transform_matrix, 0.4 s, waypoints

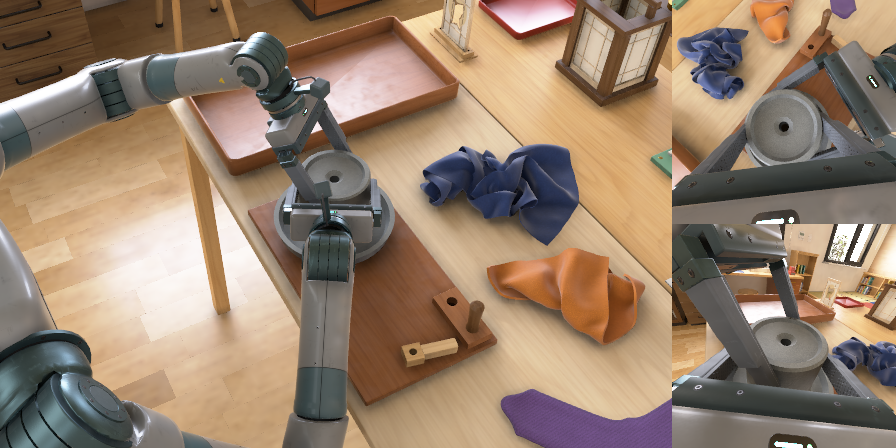R 664 65 115, 60 71 -36, 76 -64 0, 125. L 660 59 133, 26 -40 -88, -83 -56 0, 125. Camera 61 -702 1115, 41 52 -75, 79 -62 0
right matrix: 0.233 0.765 0.601 0.664 0.278 -0.644 0.713 0.065 0.932 0.001 -0.362 0.115; gripper: 0.125
left matrix: 0.489 -0.831 0.264 0.660 -0.728 -0.556 -0.401 0.059 0.480 0.004 -0.877 0.133; gripper: 0.125

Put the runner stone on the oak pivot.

right matrix: 0.231 0.765 0.601 0.663 0.276 -0.644 0.714 0.065 0.933 0.001 -0.360 0.114; gripper: 0.128
left matrix: 0.489 -0.831 0.264 0.660 -0.731 -0.556 -0.396 0.059 0.476 0.001 -0.879 0.133; gripper: 0.109
